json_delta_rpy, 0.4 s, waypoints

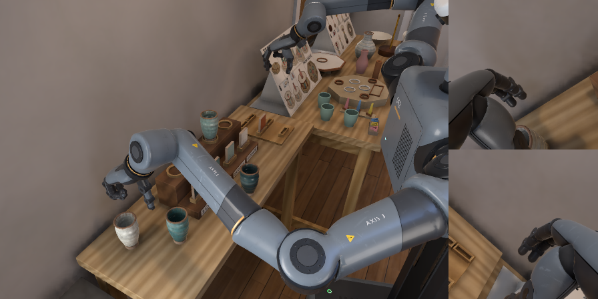R 435 -477 217, -1 -16 -99, 95 -31 4, 59, tips 17 9 124, 27 85 125, 6 85 125, -13 41 67. L 736 168 134, -1 0 -100, -97 25 1, 85, tips 17 5 124, 28 -97 125, 6 -97 124, -13 -41 67. Camera 386 708 723, 17 -78 -60, -98 -20 -2

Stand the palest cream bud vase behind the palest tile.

{"right": {"position": {"x": 0.2, "y": -0.6, "z": -0.1}, "thumb": {"thumb_x": 0.1, "thumb_y": -0.3, "thumb_z": 0.0}, "index": {"index_x": 0.2, "index_y": 0.4, "index_z": -0.1}, "middle": {"middle_x": 0.0, "middle_y": 0.3, "middle_z": -0.1}, "ring": {"ring_x": -0.2, "ring_y": 0.2, "ring_z": -0.5}}, "left": {"position": {"x": 13.3, "y": 35.3, "z": -10.0}, "rotation": {"roll": -0.1, "pitch": -0.5, "yaw": 2.1}, "thumb": {"thumb_x": 0.1, "thumb_y": -0.1, "thumb_z": 0.0}, "index": {"index_x": -0.1, "index_y": -0.1, "index_z": 0.0}, "middle": {"middle_x": 0.0, "middle_y": -0.1, "middle_z": 0.8}, "ring": {"ring_x": 0.0, "ring_y": 0.0, "ring_z": 0.1}}}
